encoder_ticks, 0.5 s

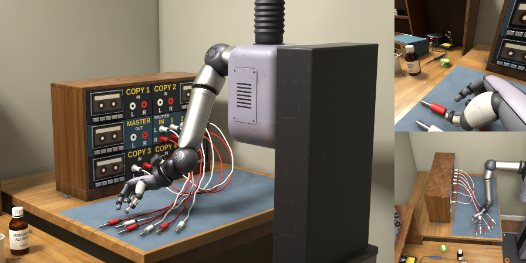R joints 98 3 31 107 -14 46 16, 428 123 839, -3 68 -73, 100 4 0, 10, tips 13 23 104, 13 56 106, 5 36 62, -9 33 55. Torso joints 825. Base. Camera -802 1023 1334, 71 -68 -19, -69 -72 0
3160,2087,2400,3265,1888,2568,2233,10,13,23,104,13,56,106,5,36,62,-9,33,55,825,0,0,2048

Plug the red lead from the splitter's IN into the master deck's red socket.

3124,2056,2408,3213,1897,2560,2234,10,12,23,105,12,56,105,5,36,62,-9,34,55,825,0,0,2048
